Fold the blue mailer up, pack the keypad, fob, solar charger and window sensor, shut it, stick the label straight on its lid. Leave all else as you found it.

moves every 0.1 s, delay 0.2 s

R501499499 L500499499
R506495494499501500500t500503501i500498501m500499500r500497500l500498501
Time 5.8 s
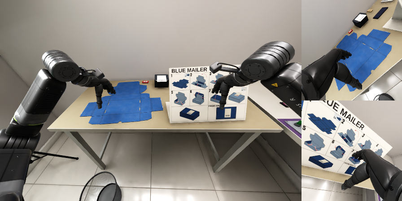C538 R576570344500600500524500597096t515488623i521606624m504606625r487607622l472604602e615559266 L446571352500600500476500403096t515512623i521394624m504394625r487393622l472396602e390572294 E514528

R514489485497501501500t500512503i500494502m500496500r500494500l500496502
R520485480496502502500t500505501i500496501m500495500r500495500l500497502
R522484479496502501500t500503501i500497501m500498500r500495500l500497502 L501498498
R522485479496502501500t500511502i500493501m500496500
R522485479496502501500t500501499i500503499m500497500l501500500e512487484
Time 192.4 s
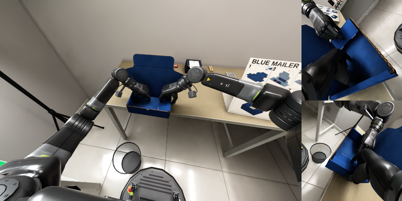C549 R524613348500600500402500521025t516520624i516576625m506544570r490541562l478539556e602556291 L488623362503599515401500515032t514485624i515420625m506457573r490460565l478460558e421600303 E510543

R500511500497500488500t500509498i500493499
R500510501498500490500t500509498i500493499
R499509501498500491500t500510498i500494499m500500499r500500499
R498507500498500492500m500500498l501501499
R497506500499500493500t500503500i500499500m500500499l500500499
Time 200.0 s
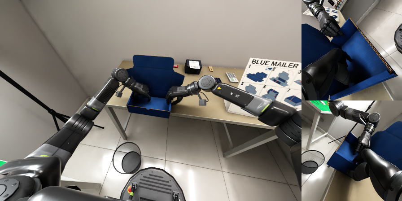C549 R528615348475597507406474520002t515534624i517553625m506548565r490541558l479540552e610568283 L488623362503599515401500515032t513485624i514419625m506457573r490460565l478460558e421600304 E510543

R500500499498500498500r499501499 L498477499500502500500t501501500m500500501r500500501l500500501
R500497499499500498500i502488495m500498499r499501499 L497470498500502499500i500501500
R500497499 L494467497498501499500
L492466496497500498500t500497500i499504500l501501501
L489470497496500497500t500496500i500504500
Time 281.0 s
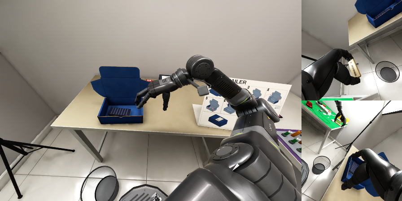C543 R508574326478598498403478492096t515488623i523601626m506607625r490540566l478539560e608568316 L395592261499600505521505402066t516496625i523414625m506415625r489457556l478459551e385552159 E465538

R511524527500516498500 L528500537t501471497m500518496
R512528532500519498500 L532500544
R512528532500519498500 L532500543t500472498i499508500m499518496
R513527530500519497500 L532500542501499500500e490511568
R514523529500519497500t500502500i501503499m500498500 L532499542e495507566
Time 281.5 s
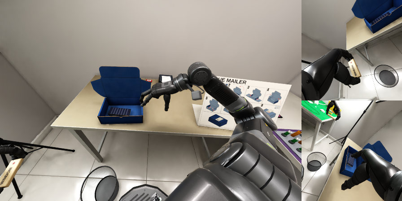C543 R512583336480598502403480513096t515488623i523601626m506607625r490540566l478539560e609577311 L405592275499600505521505402066t516496625i523414626m507415625r489457556l478459551e377558178 E465538

R515513528500519498500 L532499541501500501500t501468497i500510500m500519496
R515505526500519499500t500503501i500501500m500496500 L532500541t501467496i500511500m500520495
R515501525500519499500 L532500541t501466496
R516501525500518499500t500503501i500498500m500496500 L531500541
R516500525500518499500t500507502i500499500m500498501 L531500540501500500500
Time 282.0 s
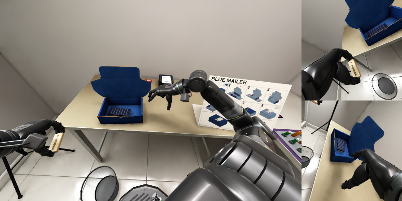C543 R520593351485599507413483546096t515490623i524602626m506604625r490540566l478539560e610584306 L423592298499600506522506403066t516496625i523414626m507415625r489457556l478459551e376563214 E465538

R516500525500519499500t500502500i500501499m500498500 L532500540e522498550
R516500525500519499500t500502500i500498500 L532500541e525496547
R515501524500519499500t500510501i500494501m500494500r500501499l500500499 L532500539
R515501524501519499500t499500500i500499500m500499500r500501500l501500500 L534501536501501500500
R515501524500518499500t500503499i500496499m500495500 L537502533500503500500
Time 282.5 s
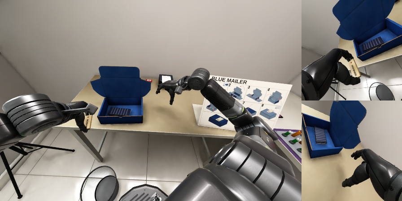C543 R528594364489599510432485571091t515495625i523601625m506600625r490540566l478539560e611583306 L439592318498600506522506403066t516496625i523414626m507415625r489457556l478459551e387563243 E465538

R514500526499519499500t500500499i500497499r500500501 L540502532500505500500
R508499526499518499500i500496500m500495500 L540503528499505499500e533497531
R501499525499515499500t500506501i500496501m500496500e494478519 L536503524499505499500e532496526
R497499525498514499500t500514501i500492501m500493500r500500497l500500498e485492521 L531502521500504500500e529497521
R495499527497515500500t500503500i500496500m501497500r499500500l499500500e473512524 L532503522500504500500e531491521
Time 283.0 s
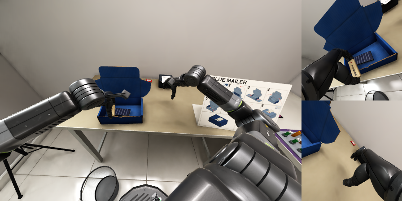C543 R536595380495599511463488592079t515500624i523594625m506594625r490540566l479539560e610576310 L461594339499600504516504401066t516496625i523414626m507415625r489457556l478459551e404563263 E465538

R492499530497516500500t500509500i500496500m500494500r500500499l500500499 L538504526499505499500e535478522
R491499533497517499500t500495499i500501499m500498500r500500502l500500501 L536508529499505499500e537480520
R492499534496518499500t500501500i500499500m500497500r500500501 L527515529500504500500e536496516
R490500534496517499500t500511499i500493500m500493499r500500498l500500498 L515525522500502500500e528511510
R488500535498514499500t500499500i500499500m500499500r500501500l501500500 L505532512e516518504
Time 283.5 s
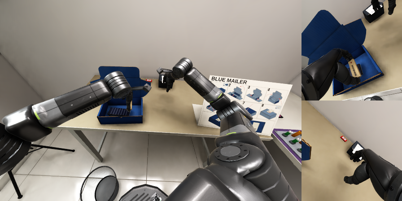C543 R534596396498600506492494599062t515510625i523588626m506587625r490540565l479539559e594580324 L480598353500600501508501400066t516496625i523414626m507415625r489457556l478459551e422556274 E465538

R484503538499510499500t500509499i500494500m500494500r500500499l500500499 L500535504e507520500
R481507541t500495500i501500500m500502501r500500502l500500501 L499536499e503520499
R478509544t500499500i500498500m500499501l500500501 L499531498
R477510544501500500500t500497500m500501500r500500501 L499522499
R482507534 L500515499
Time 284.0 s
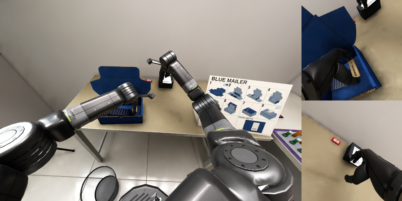C543 R528598414500600500514500599053t515514625i523583626m506582625r490540565l479539559e569580336 L484613359499600501506501400066t516496625i523414626m507415625r489457556l478459551e431564276 E465538

R491503515 L500510498
L500506497t500482500i499506500m500511498
Lt501500500i500501500m500501500
Lt500501500i500499500m500499500
Lt500501500i500498500m500498500
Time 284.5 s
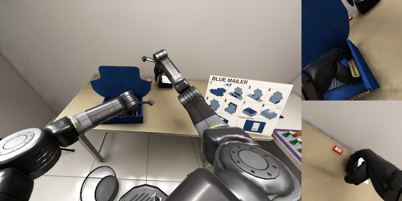C543 R520601431500600500514500599056t515512625i523582626m506582625r490540566l479539560e554575340 L485623359500600501506501400066t516496625i523414626m507415625r489457556l478459551e432569275 E465538

hold
Lt500501500i500498500m500498500
Lt500503500i500496500m500496500
Lm500496500
Lt500501500i500497500m500495500r500501502l500501502
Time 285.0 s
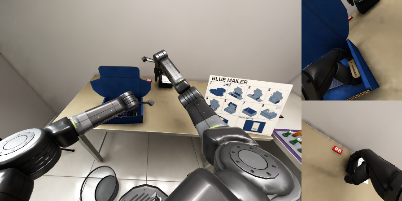C543 R520601431500600501514499599056t515512625i523582626m506582625r490540566l479539560e554575340 L484624359500600501506501400071t516499625i523412626m507413625r489457556l478459551e431569276 E465538

Lt499499500i500497500m500495500r501503503l500501504
Lt499502500i500495500m499494500r500501505l500501503
Lr500501503l501501505
Li500497500r500500502
Lm500499500r500500502l501501504
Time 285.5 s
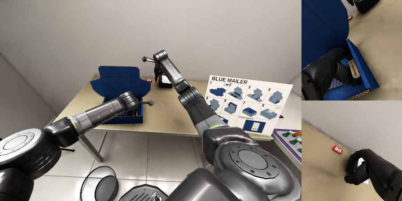C543 R520601431500600501514499599056t515512625i523582626m506582625r490540566l479539560e554575340 L484624359500600501506501400081t515502625i523406626m507405625r490459559l478460554e431569276 E465538

L500496499r500500502l500500502
L500490499i500500499r500500502
L500479499r500500502
L500465498r500500502l501500501
L499456497i500499500r500500502e497476502
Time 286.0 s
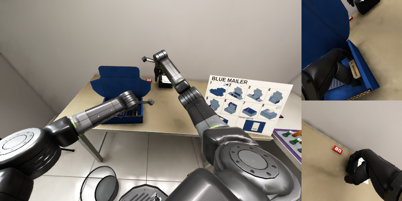C543 R520601431500600501514499599056t515512625i523582626m506582625r490540566l479539560e554575340 L485622359500600501506501400086t515504625i523403626m506403625r490459563l478461559e431568276 E465538

L496455495501500500500e494475501
L488462487502500500500e482481495
L476473475504498500500e465489486
L466480466506497500500e455493478
L463481462506498500500e454495474
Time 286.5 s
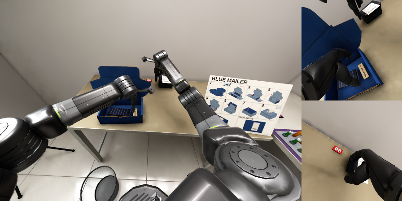C543 R520602431500600501514499599056t515512625i523582626m506582625r490540566l479539560e554575340 L483604358500600502506502400086t515504625i524402625m506403625r490459565l479461560e426557275 E465538

L465483462505498500500e458496472
L466487462504499500500e461497470
L466489461503500501500e463497467
L466492460502501501500e465499464
L466493459e466499460
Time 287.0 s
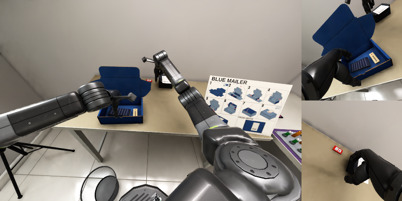C543 R520602431500600501514499599056t515512625i523582626m506582625r490540566l479539560e555576340 L464593339499599514510514401086t515504625i524402625m506403625r490459565l479461560e402555261 E465538

L465494458500501500500e467499456
L466494459500502500500e470499453
L466494460501502500500e474500449
L466493459e477499446
L466493459501501500500e480499441
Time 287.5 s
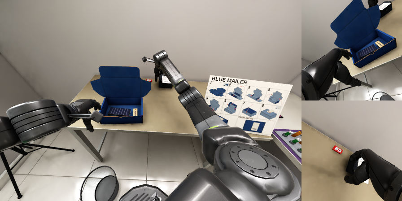C543 R520602431500600501514499599056t515512625i523582626m506582625r490540566l479539560e555576340 L447589319498599517508517402086t515504625i524402625m506403625r490459565l479461560e384554238 E465538

L466494459501502500500e485499437
L466493459e490498434
L466494459501501500500e496498432
L466494459501501500500
L474494469
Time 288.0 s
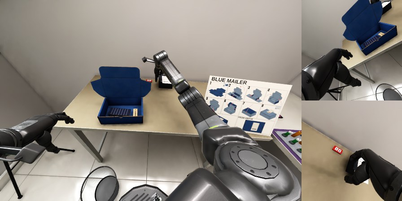C543 R520602432500600501514499599056t515512625i523582626m506582625r490540566l479539560e555576341 L427586296499598520505520402086t515504625i524402625m506403625r490459565l479461560e374553206 E465538

L488497485500501500500
L498499497
hold
hold
B503497502
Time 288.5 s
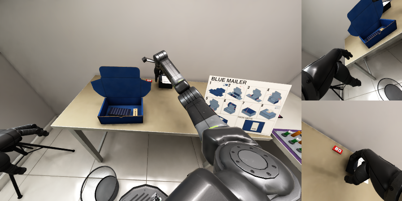C543 R520602432500600501514499599056t515512625i523582626m506582625r490540566l479539560e554575341 L416584284499598521503521402086t515504625i524402625m506403625r490459565l479461560e375553184 E465538

B512489506
B524479511
B532471515
B536467517
B535468516
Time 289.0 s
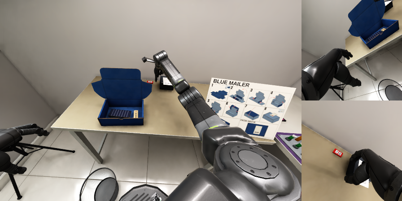C542 R520600433500600502514498599056t515512625i523582626m506582625r490540566l479539560e555576343 L416584285499598522503522402086t515504625i524402625m506403625r490459565l479461560e376553186 E465538

B527475512
B515486507
hold
hold
hold
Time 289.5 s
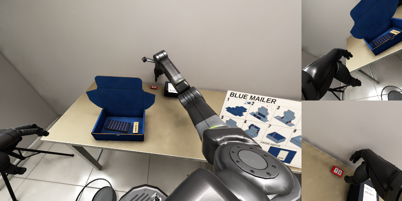C543 R520603430500600500514500599054t515512625i523582626m506579625r490540566l479539560e555576338 L416584283499598520503520402086t515504625i524402625m506403625r490459565l479461560e375552181 E465538

hold
hold
hold
hold
hold
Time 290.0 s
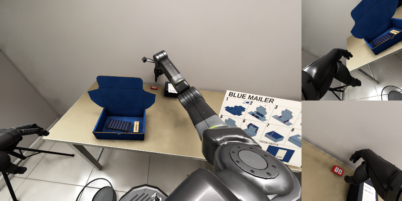C543 R520602432500600501514499599056t515512625i523582626m506582625r490540566l479539560e554575341 L416584284499598521503521402086t515504625i524402625m506403625r490459565l479461560e375553184 E465538

L500499498
hold
R499506500
R497517499
R496526499
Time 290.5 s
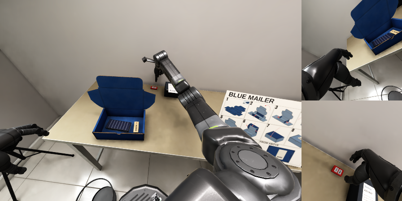C543 R520602432500600501514499599056t515512625i523582626m506582625r490540566l479539560e555576341 L416584284499598521503521402086t515504625i524402625m506403625r490459565l479461560e375553184 E465538

R496528499
R496527499
R497524499
R498520499501501500500
R499515499
